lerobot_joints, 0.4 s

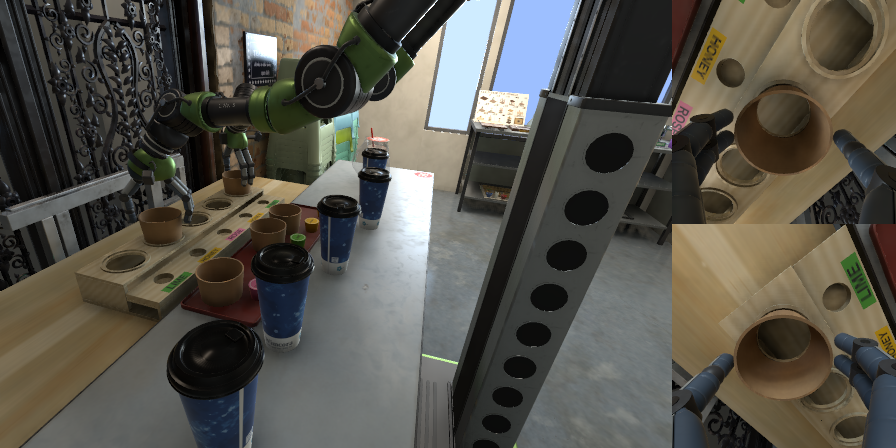R joints -9 31 51 -31 -54 -128, 698 -167 92, 0 0 -100, -86 51 0, 97, tips 0 -58 145, 12 56 147, -12 57 147. L joints -10 32 49 -31 -53 -128, 703 162 93, 0 0 -100, 87 49 0, 97, tips 0 58 146, 12 -56 147, -12 -57 147. Torso joints 709. Base. Camera 166 746 438, 20 -88 -43, -96 -26 7
{"right_j1.pos": -9.2, "right_j2.pos": 31.4, "right_j3.pos": 50.9, "right_j4.pos": -30.8, "right_j5.pos": -53.7, "right_j6.pos": -127.8, "right_grip.pos": 77, "right_thumb_x.pos": 0.0, "right_thumb_y.pos": -57.7, "right_thumb_z.pos": 145.4, "right_index_x.pos": 11.5, "right_index_y.pos": 56.3, "right_index_z.pos": 146.8, "right_middle_x.pos": -11.5, "right_middle_y.pos": 56.8, "right_middle_z.pos": 146.8, "left_j1.pos": -9.5, "left_j2.pos": 32.4, "left_j3.pos": 49.4, "left_j4.pos": -30.6, "left_j5.pos": -52.7, "left_j6.pos": -128.4, "left_grip.pos": 77, "left_thumb_x.pos": 0.0, "left_thumb_y.pos": 57.9, "left_thumb_z.pos": 145.6, "left_index_x.pos": 11.5, "left_index_y.pos": -56.4, "left_index_z.pos": 146.9, "left_middle_x.pos": -11.5, "left_middle_y.pos": -56.7, "left_middle_z.pos": 147.0, "t1.pos": 709.2, "forward.pos": 0.0, "left.pos": 0.0, "turn_left.pos": 0.0}

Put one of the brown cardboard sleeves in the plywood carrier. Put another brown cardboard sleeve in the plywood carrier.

{"right_j1.pos": -11.2, "right_j2.pos": 25.0, "right_j3.pos": 67.1, "right_j4.pos": -28.6, "right_j5.pos": -62.9, "right_j6.pos": -131.9, "right_grip.pos": 78, "right_thumb_x.pos": 0.0, "right_thumb_y.pos": -58.4, "right_thumb_z.pos": 145.3, "right_index_x.pos": 11.5, "right_index_y.pos": 56.7, "right_index_z.pos": 146.7, "right_middle_x.pos": -11.5, "right_middle_y.pos": 57.2, "right_middle_z.pos": 146.8, "left_j1.pos": -8.6, "left_j2.pos": 25.3, "left_j3.pos": 66.7, "left_j4.pos": -26.9, "left_j5.pos": -61.1, "left_j6.pos": -135.2, "left_grip.pos": 78, "left_thumb_x.pos": 0.0, "left_thumb_y.pos": 58.6, "left_thumb_z.pos": 145.6, "left_index_x.pos": 11.5, "left_index_y.pos": -57.2, "left_index_z.pos": 146.8, "left_middle_x.pos": -11.5, "left_middle_y.pos": -57.1, "left_middle_z.pos": 146.9, "t1.pos": 709.1, "forward.pos": 0.0, "left.pos": 0.0, "turn_left.pos": 0.0}
